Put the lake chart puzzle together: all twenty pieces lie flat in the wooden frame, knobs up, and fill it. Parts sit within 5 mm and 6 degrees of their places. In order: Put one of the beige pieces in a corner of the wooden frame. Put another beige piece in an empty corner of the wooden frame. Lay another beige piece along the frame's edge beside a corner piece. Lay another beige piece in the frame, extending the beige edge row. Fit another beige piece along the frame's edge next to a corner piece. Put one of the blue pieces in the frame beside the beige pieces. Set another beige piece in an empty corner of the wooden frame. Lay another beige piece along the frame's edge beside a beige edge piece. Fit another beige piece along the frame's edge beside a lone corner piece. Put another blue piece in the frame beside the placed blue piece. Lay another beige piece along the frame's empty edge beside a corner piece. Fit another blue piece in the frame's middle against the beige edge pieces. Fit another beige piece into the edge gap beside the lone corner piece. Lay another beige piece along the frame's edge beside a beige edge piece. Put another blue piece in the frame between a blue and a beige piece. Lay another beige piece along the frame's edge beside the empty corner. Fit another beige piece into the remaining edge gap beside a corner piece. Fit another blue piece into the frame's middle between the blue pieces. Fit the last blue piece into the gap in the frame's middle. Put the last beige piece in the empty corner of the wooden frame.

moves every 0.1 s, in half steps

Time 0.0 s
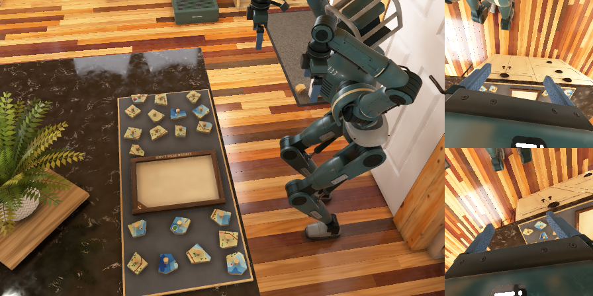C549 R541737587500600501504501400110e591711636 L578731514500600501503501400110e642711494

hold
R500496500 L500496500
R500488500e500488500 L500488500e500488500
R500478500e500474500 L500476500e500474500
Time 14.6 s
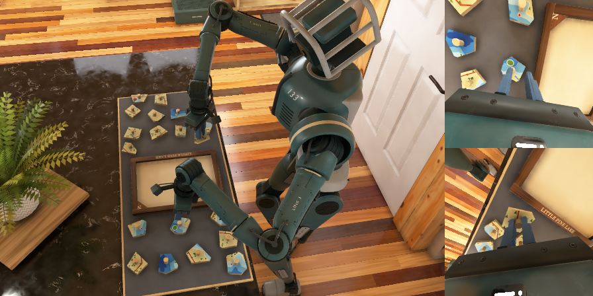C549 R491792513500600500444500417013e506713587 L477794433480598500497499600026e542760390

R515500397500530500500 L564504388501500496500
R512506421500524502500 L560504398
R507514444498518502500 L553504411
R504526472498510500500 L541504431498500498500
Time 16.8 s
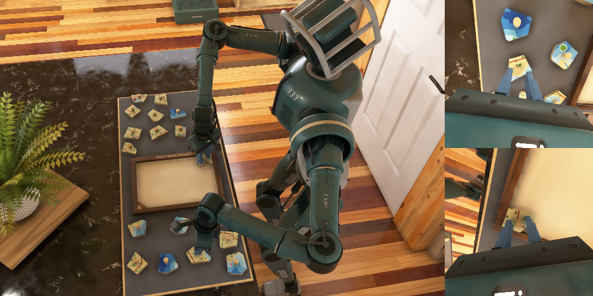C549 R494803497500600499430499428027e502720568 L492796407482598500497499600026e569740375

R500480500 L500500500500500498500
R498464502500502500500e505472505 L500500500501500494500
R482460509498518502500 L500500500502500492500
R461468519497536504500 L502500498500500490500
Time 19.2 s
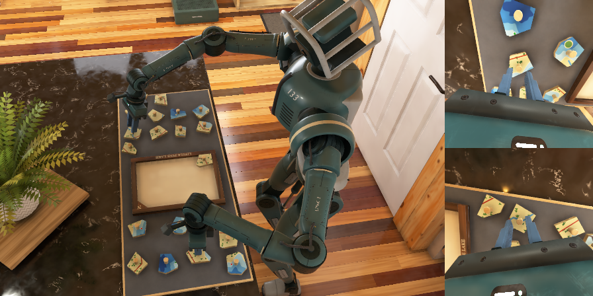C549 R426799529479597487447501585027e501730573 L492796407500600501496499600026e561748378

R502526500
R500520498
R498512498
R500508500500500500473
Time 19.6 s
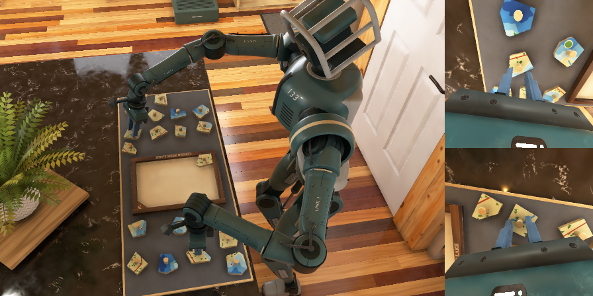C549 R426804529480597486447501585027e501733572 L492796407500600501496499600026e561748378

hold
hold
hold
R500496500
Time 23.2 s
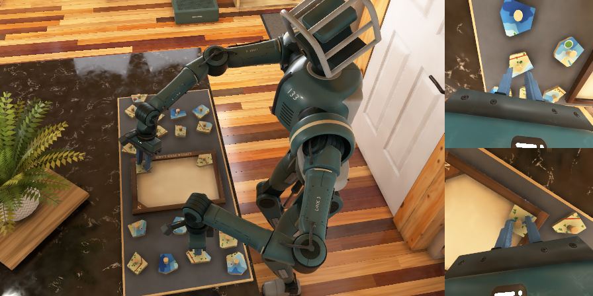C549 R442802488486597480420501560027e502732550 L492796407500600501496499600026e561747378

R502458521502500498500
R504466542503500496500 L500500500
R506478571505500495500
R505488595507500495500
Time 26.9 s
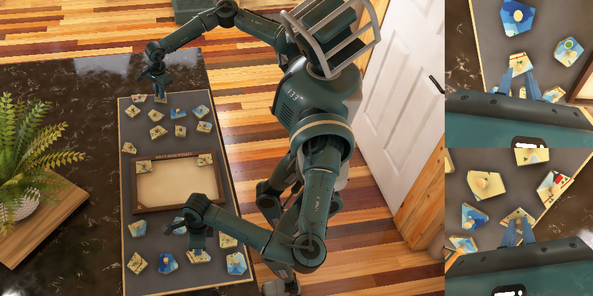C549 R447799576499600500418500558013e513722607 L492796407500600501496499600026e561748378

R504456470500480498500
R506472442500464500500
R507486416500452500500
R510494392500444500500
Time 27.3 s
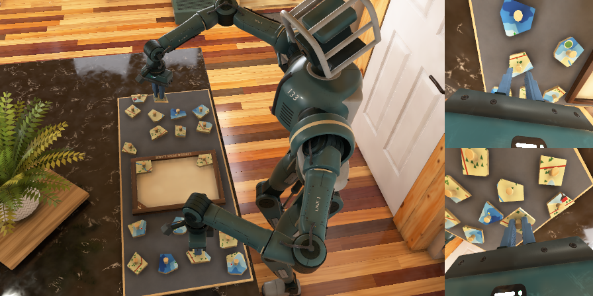C549 R448792565500600500407500536013e511719603 L492796407500600501496499600026e561748378

R513500378500442500500
R512500372500440500500
R514500372500438500500
R513500374498438500500e476504419
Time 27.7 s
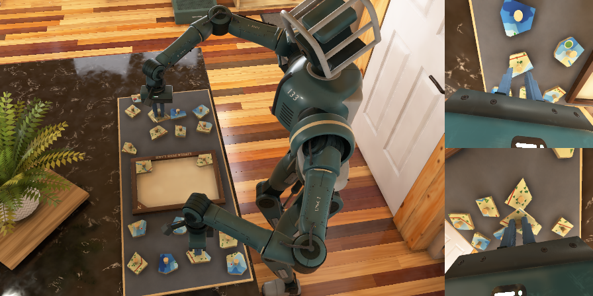C549 R452792538500600500400500491013e505720588 L492796407500600501496499600026e561748378

R512500374498440500500e478504408
R512500372500440500500
R513500374500438502500
R511500384498440502500
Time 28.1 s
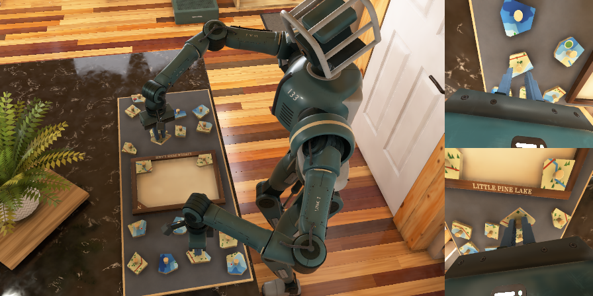C549 R455792510500600500415500447013e501722568 L492796407500600501496499600026e561748378

R509500398498444500500
R508506420500454500500
R507514444500466500500
R502528470500480502500
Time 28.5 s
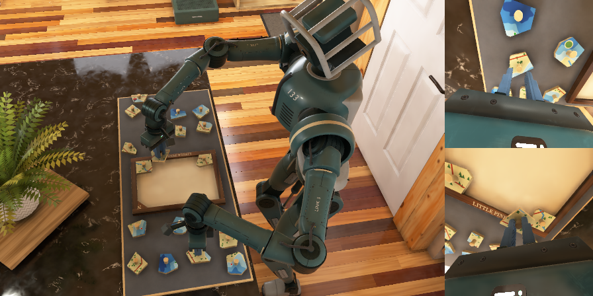C549 R457794492501600500438500421013e502726551 L492796407500600501496499600026e561748378

R500536488500492502500
R500526498
hold
hold
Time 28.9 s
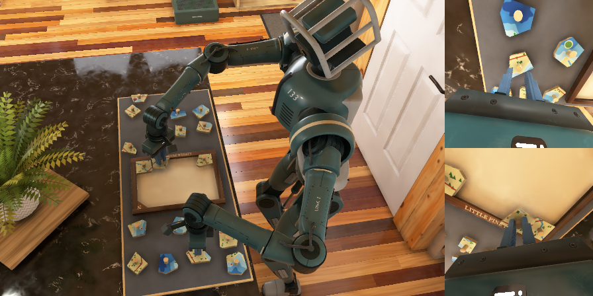C549 R457799491500600500441500419013e503729549 L492796407500600501496499600026e561748378

hold
R498504500 L500514500
R500508498498498500500 L500528500
R500514498 L500532500
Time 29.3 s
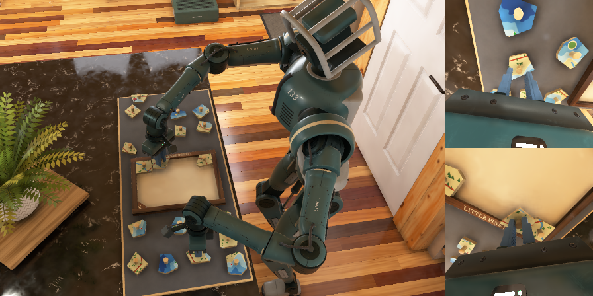C549 R457800490500600499442499419013e503730549 L492800407500600501496499600026e561748378

R500516500500500500500 L498530500
R497514504 L500526500
R495508503 L500520500
R495506503 L500512500
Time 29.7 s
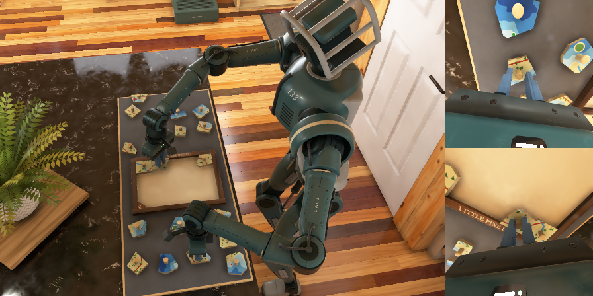C549 R456802491500600499442499419013e503732549 L492805407500600501496499600026e562750378

R498504502500500500514 L500508500500500500474
R500502500
hold
hold
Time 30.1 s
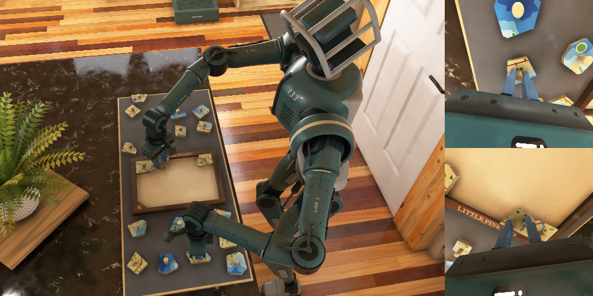C549 R456803491500600499442499419027e503732549 L492805407500600501496499600013e562750379

hold
hold
R500498500 L500496500
R500480500 L500474500
R500460502 L500450502500502500500
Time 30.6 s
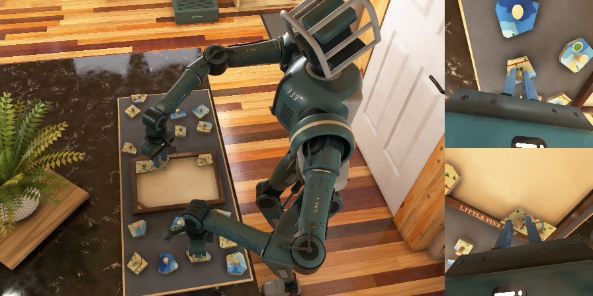C549 R456801491500600499442499419027e503731549 L492803407500600501496499600013e562749378

R506456509498502498500 L497446514500512500500
R516464520495506497500 L492456531500526500500
R526478534493510494500 L484472560500544500500
R534488546491512494500 L476484585500558500500
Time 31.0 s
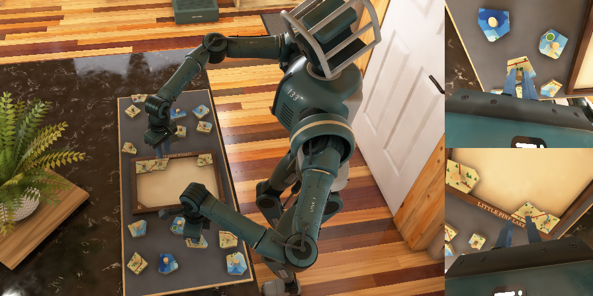C549 R460793496502600495437498422027e501726558 L489793417499600501521499598013e556751380

R542496554491512492500 L470494608500568500500
R547500561491512492500e504482591 L465498621500572500500e410516549
R547500561491514492500 L464500627500574500500e408494553
R546500563491514492500 L464498627500574502500e408486559
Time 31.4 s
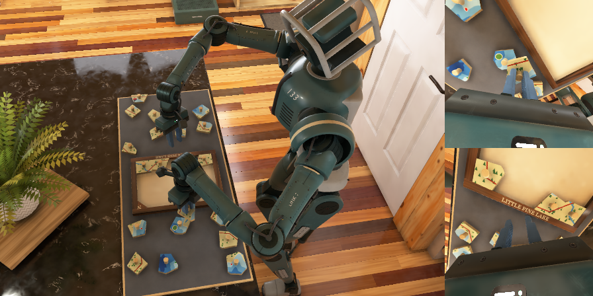C549 R470793509506599488430496429027e502722578 L482793443500600501569499572013e538754390

R549500561490512490500 L465500630502576502500e413490568
R548500563492512490500 L466500628502576500500e415486578
R547500561492514490500 L464500627500574500500e421486586
R547502561492514490500 L464500625500574502500e430492594
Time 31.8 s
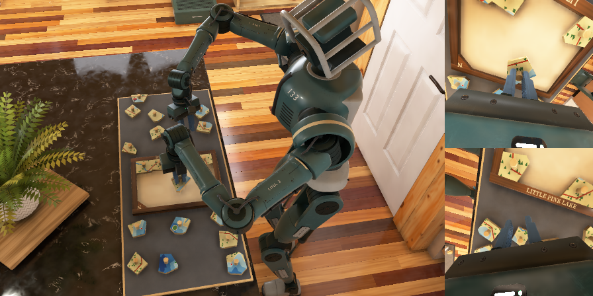C549 R480793523511597481423496436027e507721596 L474793471500600501597500524013e519752407

R549504561492512490500 L468500618502574500500
R547504561492512490500 L473500603502568500500
R544504556492512490500 L478504577502556500500
R539504549494510491500 L485514554502542502500
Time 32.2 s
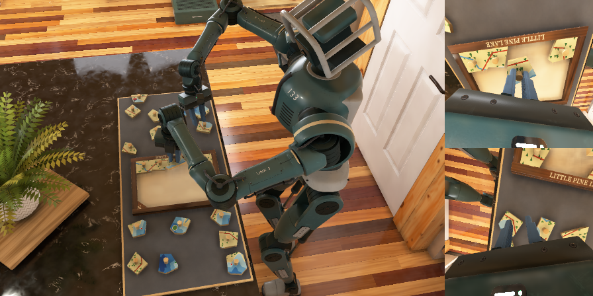C549 R490794536515595473417498444027e517723612 L469794491501600501597500477013e509750426

R529504537495508493500 L492528531502524500500
R520504524497506495500 L497536514500510500500
R510502512 L500526502
R503500505
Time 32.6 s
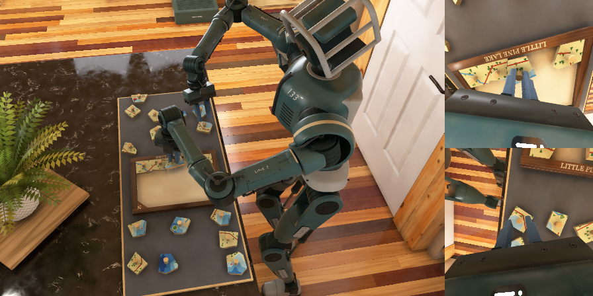C549 R493794540517594471415499447027e522725619 L468799494500600501595500469013e508752430

R502500500500500498500
R500500500
hold
R500502500 L500500500
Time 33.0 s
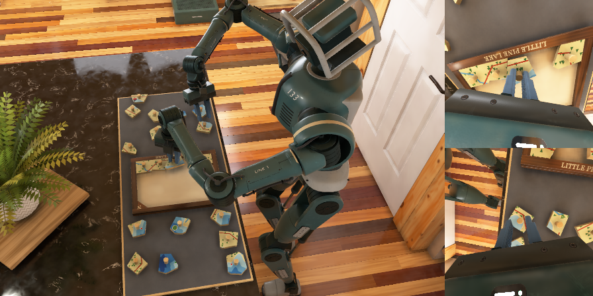C549 R493794540518594471415500447027e522725619 L468799494500600501595500470013e508752430

R500514500 L500504500
R500526500 L500508500
R500532500 L500512500
R500530500 L500516502
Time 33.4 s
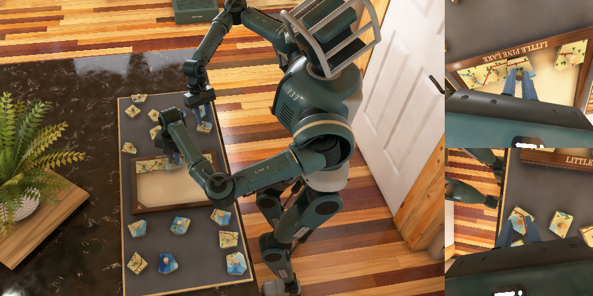C549 R493800540518594471415500447027e521727619 L468801494500600501595500470013e508753430

R500526500 L497514504
R500520500 L495510505
R500514500 L495506503
R500508500500500502473 L500504502500500500514
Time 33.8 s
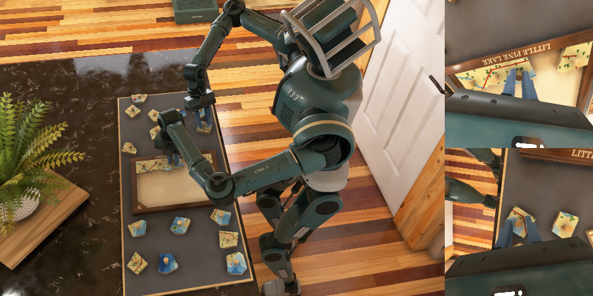C549 R493804540518594471415499447027e521729618 L468803494501600501595500470014e508754431

hold
L500502500
hold
R500496500 L500496498
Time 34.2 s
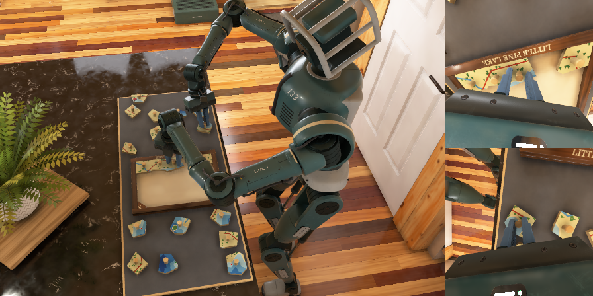C549 R493804540517594471415499447013e521729618 L468804495500600501595500470027e508754431

R500474500 L500480500
R498450498500502500500e505474503 L500462498
R490446488500508500500e499470496 L504458480
R482456476500516498500 L507466456500498500500
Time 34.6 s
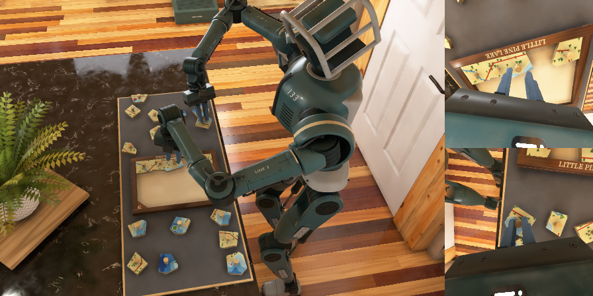C549 R492794539516594470413499450013e521725618 L468796492500600501595500470027e508751429

R465470454500526498500 L509478428
R450486435500534500500 L514490403500496498500
R437494418500540500500 L515496385500494498500
R429500406500546500500 L518500373
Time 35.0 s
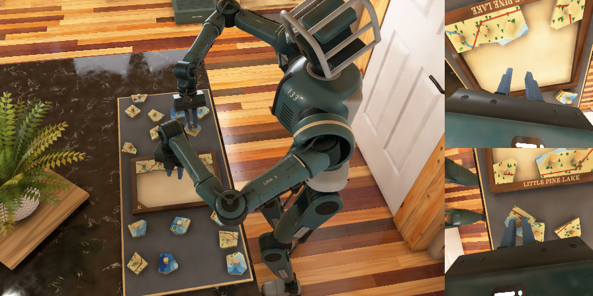C549 R481791523509594467403501475013e514723608 L471794470500600502596500473027e515750413

R426500403500546502500e451492408 L521502369500496500500
R424500403500546502500e458488404 L520504371500494500500
R424500405500546502500e465496401 L518506381
R425500405500548502500e472504398 L515508395498496500500
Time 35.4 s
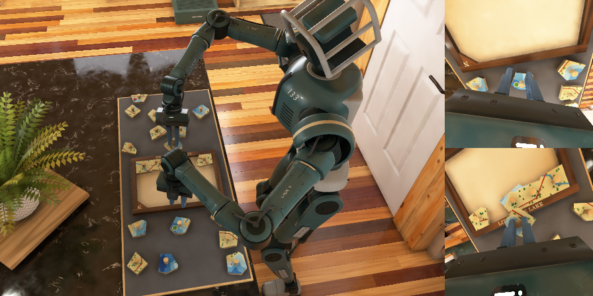C549 R465792502498594466400501510013e504722587 L475795443500600502597501476027e530747394

R424498405500548502500e478502387 L511506418
R425498405500546502500e487508383 L507504444
R430500412500544502500 L506504473500498498500
R438502424500542502500 L502502492
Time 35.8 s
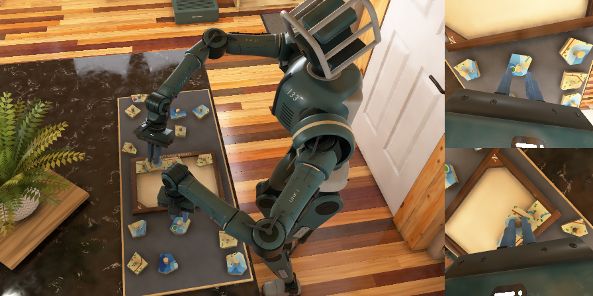C549 R450792482487594469409501542013e501724562 L477796433500600502597500477027e538746388

R452504443499536504500
R465512460499528504500
R480526478500516502500
R492536490
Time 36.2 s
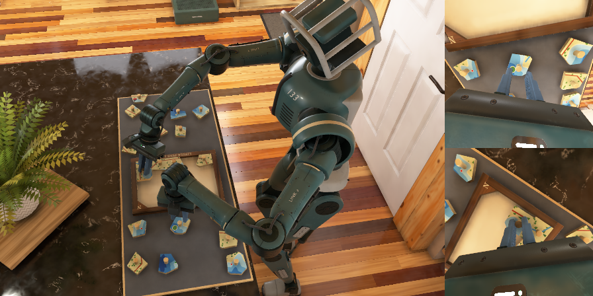C549 R444796475481594471418501557013e503729547 L477796433500600501597500478027e537746388

R496526499
hold
hold
hold
R500506500 L500514500
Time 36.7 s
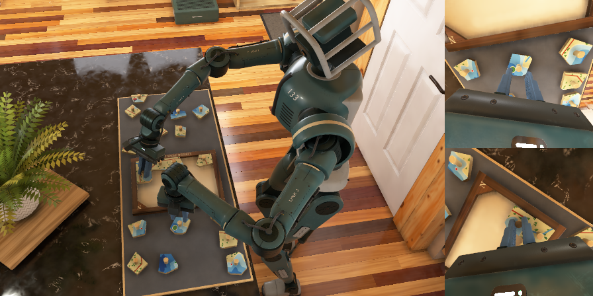C549 R444798475481594471418501557013e503731546 L476796433500600501597500478027e537746388

R500510500 L500526500498502500500
R500514500 L500532500
R500516500 L498530500
R498514502 L500526498
